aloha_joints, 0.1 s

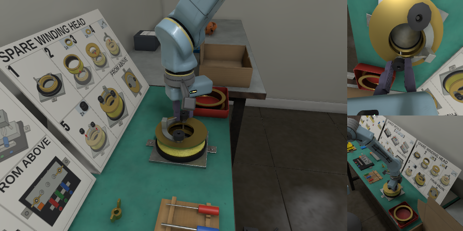R joints 50 39 10 104 -21 44 12, 433 -345 854, 0 1 -100, 85 53 0, 24. Torso joints 473. Camera 370 122 1171, 13 -82 -56, -99 -16 -1
[0.874, 0.673, 0.177, 1.819, -0.373, 0.777, 0.212, 0.33, 0.473]

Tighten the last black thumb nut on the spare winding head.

[0.784, 0.676, 0.047, 1.797, -0.255, 0.791, 0.583, 0.00, 0.473]
